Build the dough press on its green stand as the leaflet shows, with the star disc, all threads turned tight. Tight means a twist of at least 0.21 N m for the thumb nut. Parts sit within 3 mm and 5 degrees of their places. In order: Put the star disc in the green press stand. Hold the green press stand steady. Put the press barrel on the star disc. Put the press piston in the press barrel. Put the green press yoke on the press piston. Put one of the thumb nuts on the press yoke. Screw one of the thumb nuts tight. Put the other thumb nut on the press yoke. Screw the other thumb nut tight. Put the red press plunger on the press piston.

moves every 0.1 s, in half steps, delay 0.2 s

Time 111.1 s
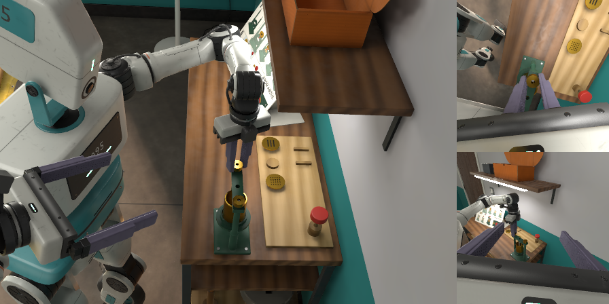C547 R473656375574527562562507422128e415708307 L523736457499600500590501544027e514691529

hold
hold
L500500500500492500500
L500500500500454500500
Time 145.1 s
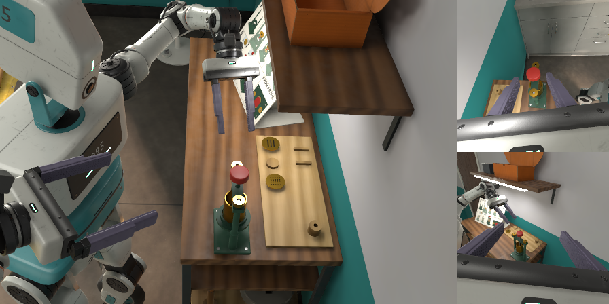C547 R473656375574527562562507422128e415708307 L521705458514568428402500481062e479697564

hold
hold
hold
hold
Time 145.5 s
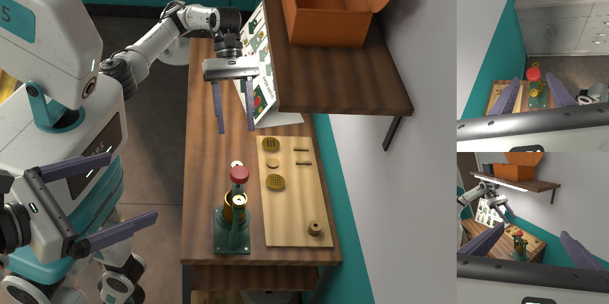C547 R473656375574527562562507422128e415708307 L521705458514568428402500481062e479697564

hold
hold
hold
hold
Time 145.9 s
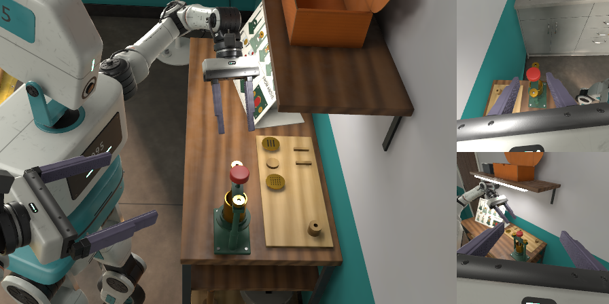C547 R473656375574527562562507422128e415708307 L521705458514568428402500481062e479697564

done
